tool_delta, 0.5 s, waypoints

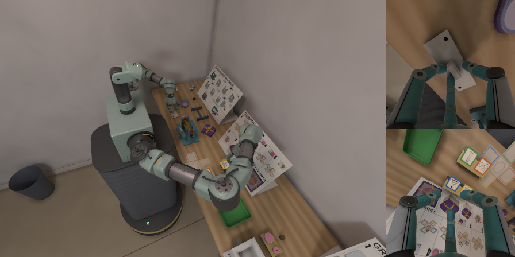R 260 787 468, 0 100 0, -39 0 92, 44, tips 0 -30 146, 26 15 147, -26 15 147. L -131 982 1064, 1 100 0, 91 -1 41, 30, tips 0 34 146, 15 -9 147, -15 -9 147. Base. Camera 1008, 3 75 66, 100 -4 0

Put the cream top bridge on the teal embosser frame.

R500500500500500500501t500501500i500500500m500500500 L500500500500500500474t500470498i500500500m500500500 B500500500
